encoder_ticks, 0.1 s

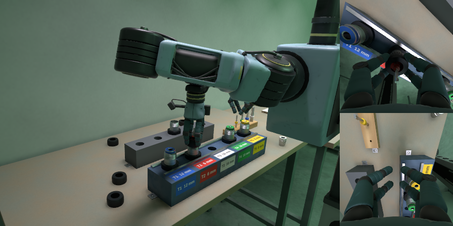R joints 94 60 -96 124 91 -87 -115, 390 -195 167, -1 0 -100, -100 1 1, 15, tips 19 -15 130, 19 16 131, -19 15 130, -19 -15 130. L joints 111 55 -117 135 -88 75 21, 335 165 147, 0 0 -100, 55 -83 0, 26, tips 20 22 130, 19 -21 130, -19 -22 130, -19 23 130. Torso joints 707. Base. Camera -191 751 490, 71 -64 -31, -67 -75 2
3123,2725,952,3460,3083,1063,740,15,19,-15,130,19,16,131,-19,15,130,-19,-15,130,3310,2672,717,3588,1043,2899,2285,26,20,22,130,19,-21,130,-19,-22,130,-19,23,130,707,0,0,2048

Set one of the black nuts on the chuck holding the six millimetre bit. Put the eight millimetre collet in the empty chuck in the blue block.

3131,2761,929,3337,3081,1073,581,19,19,-18,131,19,18,131,-19,18,131,-19,-18,131,3306,2670,720,3589,1042,2901,1846,11,18,-5,118,23,22,100,-15,23,99,-16,-23,98,706,0,0,2048
